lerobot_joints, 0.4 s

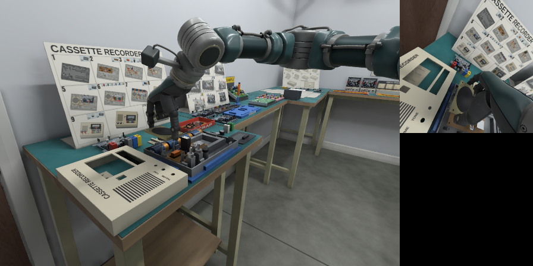R joints 94 32 -93 110 56 -81 82, 555 -3 92, 1 1 -100, 100 -1 1, 54, tips 16 0 124, 15 94 125, 6 45 63, -11 42 56, -22 42 51. Torso joints 553. Base. Camera 180 279 253, 62 -70 -34, -74 -67 3
{"j1.pos": 94.4, "j2.pos": 31.6, "j3.pos": -92.8, "j4.pos": 109.5, "j5.pos": 56.4, "j6.pos": -81.1, "j7.pos": 81.8, "grip.pos": 56, "thumb_x.pos": 15.5, "thumb_y.pos": 0.3, "thumb_z.pos": 124.3, "index_x.pos": 15.0, "index_y.pos": 94.1, "index_z.pos": 125.4, "middle_x.pos": 6.5, "middle_y.pos": 44.7, "middle_z.pos": 62.9, "ring_x.pos": -10.6, "ring_y.pos": 42.5, "ring_z.pos": 56.0, "little_x.pos": -22.1, "little_y.pos": 42.0, "little_z.pos": 51.1, "t1.pos": 553.1, "forward.pos": 0.0, "left.pos": 0.0, "turn_left.pos": 0.0}

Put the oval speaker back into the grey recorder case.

{"j1.pos": 92.9, "j2.pos": 36.8, "j3.pos": -94.6, "j4.pos": 116.6, "j5.pos": 54.0, "j6.pos": -80.9, "j7.pos": 84.3, "grip.pos": 41, "thumb_x.pos": 15.5, "thumb_y.pos": 16.9, "thumb_z.pos": 125.4, "index_x.pos": 16.2, "index_y.pos": 78.1, "index_z.pos": 126.4, "middle_x.pos": 6.5, "middle_y.pos": 44.7, "middle_z.pos": 62.8, "ring_x.pos": -10.8, "ring_y.pos": 42.7, "ring_z.pos": 55.6, "little_x.pos": -21.7, "little_y.pos": 42.1, "little_z.pos": 51.2, "t1.pos": 554.2, "forward.pos": 0.0, "left.pos": 0.0, "turn_left.pos": 0.0}
